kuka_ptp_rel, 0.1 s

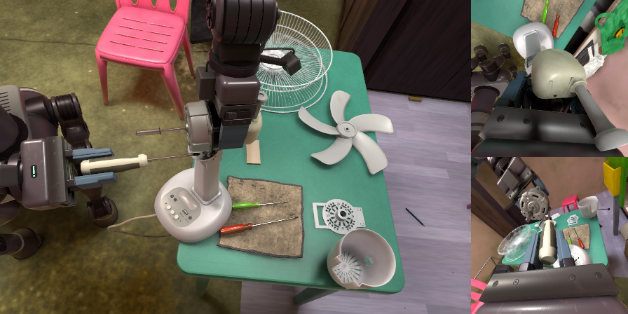R joints 68 6 -71 81 -8 -6 84, 522 326 1026, 21 98 -5, 93 -21 -29, 25. L joints 63 102 -71 103 107 -59 91, 532 517 1054, 20 -14 -97, 96 -19 22, 74. Torso joints 247. Camera 788 368 1447, -42 30 -86, 43 90 10

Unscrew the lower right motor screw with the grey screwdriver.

R: PTP_REL {A1 -0.32, A2 -0.06, A3 0.48, A4 0.19, A5 4.59, A6 -0.23, A7 3.34}
R: GRIP(0.0)
L: GRIP(65.0)
